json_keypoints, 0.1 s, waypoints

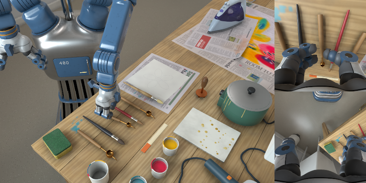R 495 -97 229, 0 0 -100, 0 100 0, 115, tips 0 -72 116, 15 70 117, -15 70 117. L 581 182 50, 6 -4 -100, -80 59 -8, 13, tips 0 18 108, 15 -17 109, -15 -17 109. Camera 1169 216 747, -69 8 -72, 12 99 0
{"right": {"points": [494.9, -97.3, 348.8, 494.8, -164.5, 228.8, 494.8, -29.9, 228.8], "thumb": [0.0, -71.6, 115.8], "index": [15.3, 70.4, 117.4], "middle": [-15.3, 70.4, 117.4]}, "left": {"points": [573.7, 187.0, 169.6, 568.4, 191.2, 48.7, 594.5, 172.0, 51.3], "thumb": [0.0, 18.4, 107.8], "index": [15.2, -16.7, 109.5], "middle": [-15.2, -16.7, 109.5]}}

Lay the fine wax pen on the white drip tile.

{"right": {"points": [495.6, -96.7, 348.1, 495.6, -164.0, 228.1, 495.6, -29.4, 228.1]}, "left": {"points": [576.4, 189.6, 140.6, 571.3, 193.8, 19.6, 597.9, 174.6, 22.3], "thumb": [0.0, 18.6, 108.0], "index": [15.2, -17.3, 109.0], "middle": [-15.2, -17.3, 109.0]}}
